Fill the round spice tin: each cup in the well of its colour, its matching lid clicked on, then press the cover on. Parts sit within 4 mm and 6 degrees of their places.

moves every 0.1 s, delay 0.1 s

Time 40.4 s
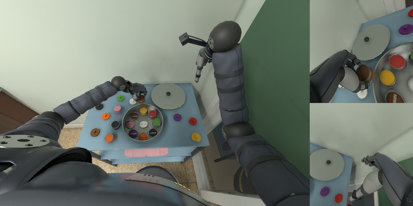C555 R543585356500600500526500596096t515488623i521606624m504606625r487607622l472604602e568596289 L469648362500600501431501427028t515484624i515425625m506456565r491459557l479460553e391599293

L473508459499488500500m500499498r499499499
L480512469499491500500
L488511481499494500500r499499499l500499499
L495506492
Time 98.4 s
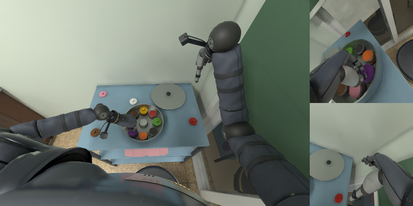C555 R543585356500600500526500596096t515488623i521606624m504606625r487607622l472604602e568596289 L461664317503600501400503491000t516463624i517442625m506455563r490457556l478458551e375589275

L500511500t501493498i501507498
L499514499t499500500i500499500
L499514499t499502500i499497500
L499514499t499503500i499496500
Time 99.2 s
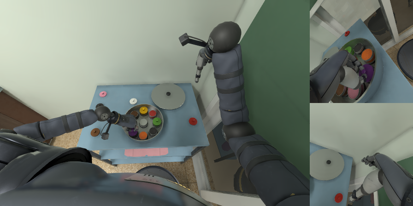C554 R543585357500600500526500596096t515488623i521606624m504606625r487607622l472604602e568596290 L462665318503600502400503491002t516465622i517439623m506457566r490458559l479460553e375590276

L498491500t499516503i497485502m500500506r500500504
R499500502 L495481502500500502500t499515502i498489501l500500503
L491474506500500503500t499503501i499502501m500500502r500500502l500500502
L479477512500498502500t500496500i501507500m500500502r500500502l500500502
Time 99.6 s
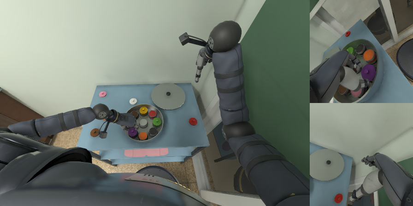C555 R543585356500600500526500596096t515488623i521606624m504606625r487607622l472604602e568596289 L460658318500600501400500492026t515482625i514424626m506457572r490459563l478460558e373585276

L466484519499497501500t500491500i501505500m500499502r500501503
L458493524499496500500t501492499i501508499
L456500527500495499500t500498499i500503499
L456505526500496500500t501492498i501511498m500500499r500500499
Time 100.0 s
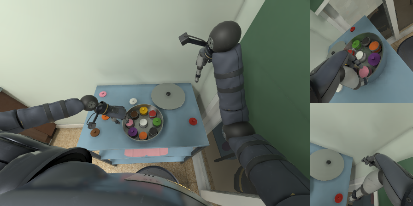C555 R543585356500600500526500596096t515488623i521606624m504606625r487607622l472604602e568596289 L443654328500600501401500486013t515473624i515433625m506456574r490460566l479461559e368573277

L457507526500496500500t500498500i500503500m500500501r500500501
L458509525499496500500t501492498i501508498m500500499r500500499
L457510525500495500500t499501501i499498501m500500501r500500501
L458512524500496501500t500494498i500506498m500500499r500500499
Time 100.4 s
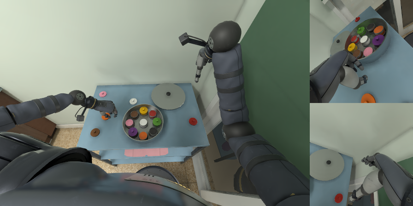C554 R543585356500600500526500596096t515488623i521606624m504606625r487607622l472604602e568596289 L425657339500600500402501479004t516467623i516439624m506457573r490460565l479461559e367571277

L460513523500496501500t499504501i499496501m500500501r500500501
L469513519500497500500t500503501
L478512513500498500500
L490507506
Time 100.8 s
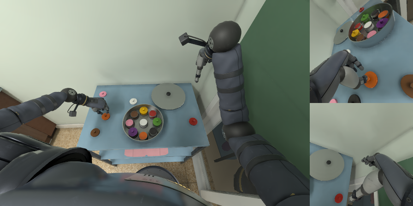C555 R543585356500600500526500596096t515488623i521606624m504606625r487607622l472604602e568596289 L411663347501600500403501475009t515471624i515436625m506456574r490460566l479461559e370578277

L497502502500499501500
hold
L500500499
hold
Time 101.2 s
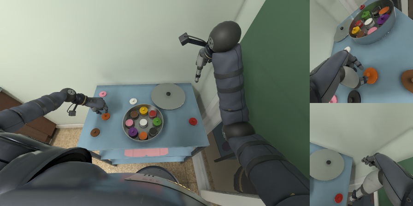C555 R543585356500600500526500596096t515488623i521606624m504606625r487607622l472604602e568596289 L410663347500600500403500474010t515471624i515436625m506456574r490460566l479460559e370578277

L500500500e503511496
Le505519490
Le507523488
Le509524489
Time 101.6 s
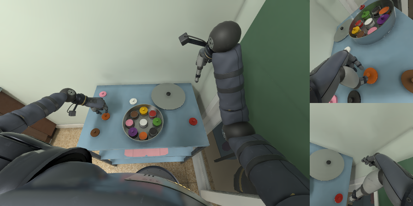C555 R543585356500600500526500596096t515488623i521606624m504606625r487607622l472604602e568596289 L410663347500600500403500474010t515471624i515436625m506456574r490460566l479460559e371584273

Le511525489
Le513526490
Le515525491
hold
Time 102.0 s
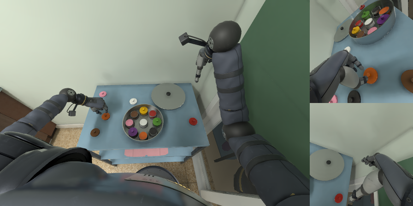C555 R543585356500600500526500596096t515488623i521606624m504606625r487607622l472604602e568596289 L410663347500600500403500474010t515471624i515436625m506456574r490460566l479460559e377595269

L500500500
hold
hold
L500508501
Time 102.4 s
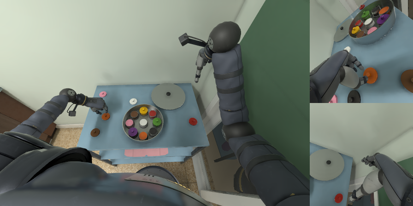C555 R543585356500600500526500596096t515488623i521606624m504606625r487607622l472604602e568596289 L410664347500600500403500474010t515471624i515436625m506456574r490460566l479460559e378596269

L501516501
L501519500
L500516500t500495500i500503500
L500511500t500494500
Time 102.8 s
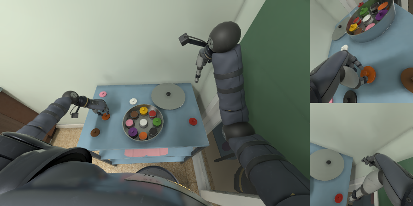C555 R543585356500600500526500596096t515488623i521606624m504606625r487607622l472604602e568596289 L410671347500600500403500474009t515470625i515436625m506456574r490460566l479460559e380600270

L501506500t500494500i500504500
L500502500t500495500i501504500
Lt500499500i500501500
Lt501489496i502510497m500500499r500500498l500500499
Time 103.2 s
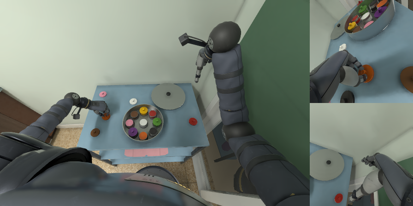C554 R543585356500600500526500596096t515488623i521606624m504606625r487607622l472604602e568596289 L410672348500600500403500474003t515465625i516439626m506456574r490460566l479460559e381600270

Lt502478491i503521491m500500497r500500497l500500497
Lt503470486i505528486
Lt503472487m500500497r500500497l501499497
L501497499t503472487i505528487m500500497r500500497l501499498
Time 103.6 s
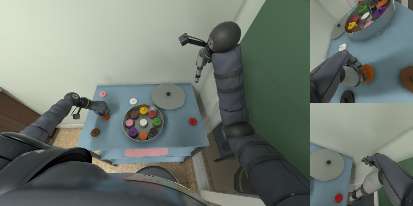C555 R543585356500600500526500596096t515488623i521606624m504606625r487607622l472604602e568596289 L410672347500600500403500474000t515463624i516441625m507456571r490460563l479460556e381600270

L505485497m500500497l501499498
L511472494t504472487m500500497r500500497l500500498
L523467487500499500500
L535469480500498500500i504528486m500500497r500500497l500500498
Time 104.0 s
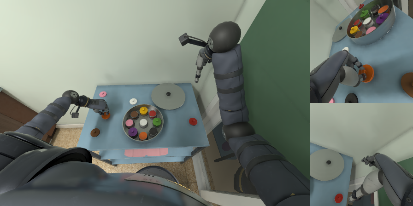C555 R543585356500600500526500596096t515488623i521606624m504606625r487607622l472604602e568596289 L415663345500600500403500474000t514463624i517440625m507456568r490460560l479460554e377596266

L543476476500498500500
L547483475500498500500m500500497r500499498l500499498e498501487
L549489473
L549492473500498499500t506472487m500499498
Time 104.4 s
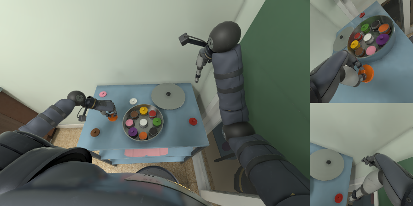C555 R543585356500600500526500596096t515488623i521606624m504606625r487607622l472604602e568596289 L434655334499600500404499471000t514463624i516441625m507456565r491459557l478459552e375595261

L549493473500498499500m500499498r499499499
L549494473500498499500
L549494473500498500500e516521496
L549495473r500499499e522526495
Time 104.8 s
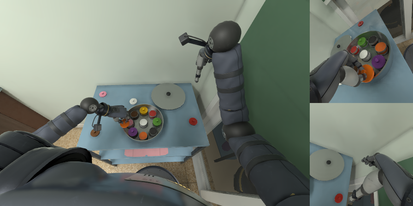C554 R543585356500600500526500596096t515488623i521606624m504606625r487607622l472604602e568596289 L455652323499600500405500469000t515463624i516441625m507455563r490458557l478459551e380601259

L549498473500498499500
L547501475500498499500
L537508480
L525513486500499500500
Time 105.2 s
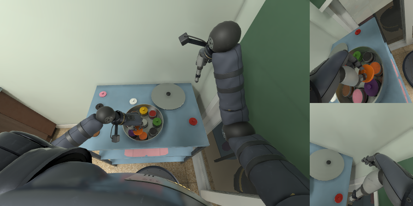C554 R543585356500600500526500596096t515488623i521606624m504606625r487607622l472604602e567596289 L474653313500600500406500467000t515463624i516441625m507455563r490458556l478459551e391612256

L512511493
hold
hold
hold
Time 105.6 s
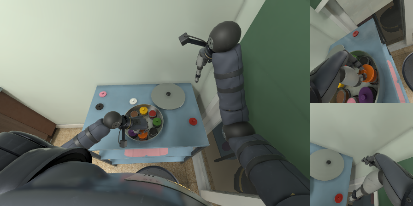C555 R543585356500600500526500596096t515488623i521606624m504606625r487607622l472604602e568596289 L478656311500600500406500466000t516463624i516441625m507455563r490458556l478459551e394615255

hold
hold
L499508500
L498516500
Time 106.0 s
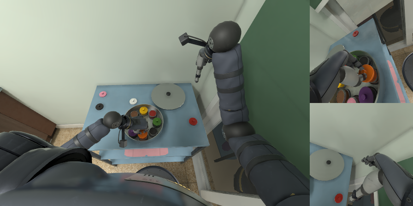C555 R543585356500600500526500596096t515488623i521606624m504606625r487607622l472604602e568596289 L477657311500600500406500466000t516463624i516441625m507455563r490458556l478459551e393614255

L499518499
L500516499
L500514500
L500512500t503479491i504522491
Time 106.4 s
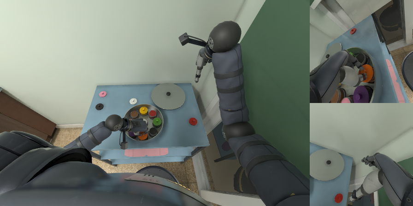C555 R543585356500600500526500596096t515488623i521606624m504606625r487607622l472604602e568596289 L477664311500600500406500466000t516463624i516441625m507455563r490458556l478459551e394615253

L500511500t501492498i501508498
L500514499t499500500i500499500
L499515499t500502500i500497500
Lt500503500i500496500
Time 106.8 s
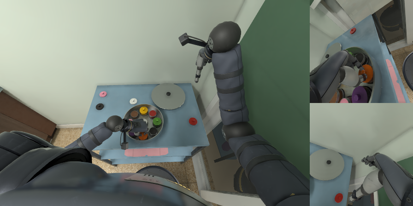C554 R543585357500600500526500596096t515488623i521606624m504606625r487607622l472604602e568596290 L478665312501600501406501466002t515464624i516440625m507455563r490458556l478459551e394615254

L499514500t500504500i499495500
Lt500511501i499490501m500501505r500500503l500501502
Lt500513502i499487502m500501504r500501504l500502505
L499511500t499514502i498485502m500501508r500502507l500501504
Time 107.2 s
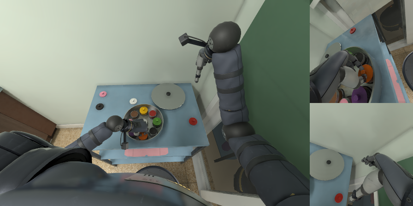C554 R543585357500600500526500596096t515488623i521606624m504606625r487607622l472604602e568596290 L477665312500600501406501466003t516466622i516440623m507456566r490458558l478460553e394615254

L499502499t499515503i498483503r500500504
L498490499t499517503i498482503r500500504l500500502e499499499
L495478501t500509502i499492502m499500504r500501504l501501504e495496501
L489469502t501491499i501508499m499500502r500501503l501501503
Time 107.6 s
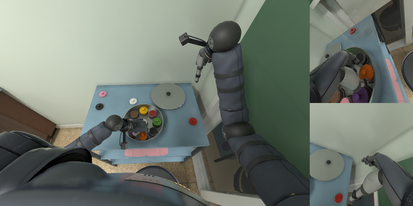C555 R543585356500600500526500596096t515488623i521606624m504606625r487607622l472604602e568596289 L476660311500600500406500466026t515481625i514423626m507457572r490459564l478460557e393614253

L474471502500498500500t502477496i503522496m500500499r500500499l501500500
L459478503500497500500t500492500i500507500m500500501r500500501l500500501
L449489505500496500500i499502501r500500501e463461488
L445498506500497500500t499500500i499501500m500500501r500500501l500500501e466459484
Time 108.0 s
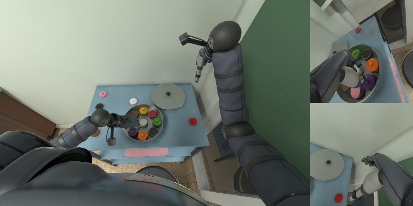C555 R543585356500600500526500596096t515488623i521606624m504606625r487607622l472604602e568596289 L461651313500600500407500462007t516468624i515435625m506457573r490460566l479461559e380602251

L444505505499497500500t501489496i502512496m500500497r500500497l500500498e472461482
L444508505500496500500t500502500i500501500m500499501r499500500l501500500e479465482
L445510505500496501500i499496501r500500501l500500501e485471482
L445510505500497501500m500500502e491478484
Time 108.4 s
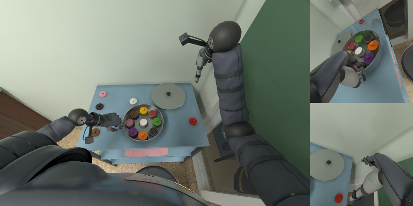C555 R543585356500600500526500596096t515488623i521606624m504606625r487607622l472604602e568596289 L437654315500600500410500457005t515467623i516439625m506456574r490460565l479461559e371587243

L445511506500497500500l500500501e495485485
L445512506500496500500e498492486
L445512505500496501500e501498489
L448513505500497501500
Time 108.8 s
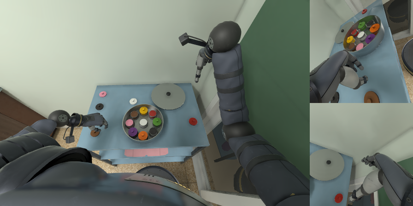C555 R543585356500600500526500596096t515488623i521606624m504606625r487607622l472604602e568596289 L414658317500600500412500453009t515471624i515436625m506457574r490460566l479461560e370583237

L458514504500498501500
L470514503500498500500
L485509501
hold
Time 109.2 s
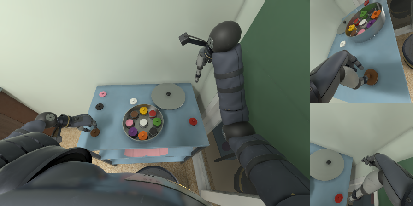C555 R543585356500600500526500596096t515488623i521606624m504606625r487607622l472604602e568596289 L400663318501600500413501450009t515471624i515436625m506457574r490460566l479461560e371585236

L501500500500500501500
hold
L500501500
L500508500
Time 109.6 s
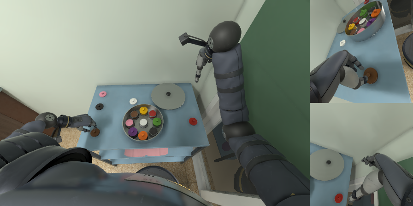C555 R543585356500600500526500596096t515488623i521606624m504606625r487607622l472604602e568596289 L400664318500600500413500450009t515471624i515436625m506457574r490460566l479461560e371585237

L501515501
L501518501
L501517500t500496500i500503500
L500511499t500495500
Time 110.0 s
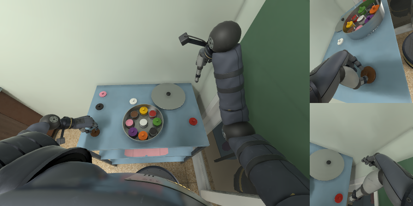C555 R543585356500600500526500596096t515488623i521606624m504606625r487607622l472604602e568596289 L401670318500600500413500450009t515470624i515437625m506457574r490460566l479461560e373589238

L500505500i501504500
L500502500t500496500i501504500
Lt500496500
Lt500494498i500505498r500500499l500500499
